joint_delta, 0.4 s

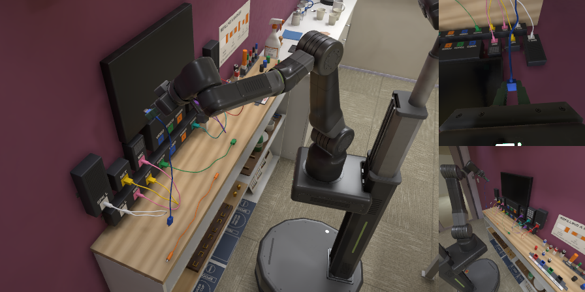R joints -51 31 52 -40 75 65, 596 358 510, 70 -12 -71, 18 98 1, 19. Torso joints 523. Base. Camera 218 1091 1113, 18 -72 -67, -97 -25 0

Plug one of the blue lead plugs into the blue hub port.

R498503497499502501481 B495470500
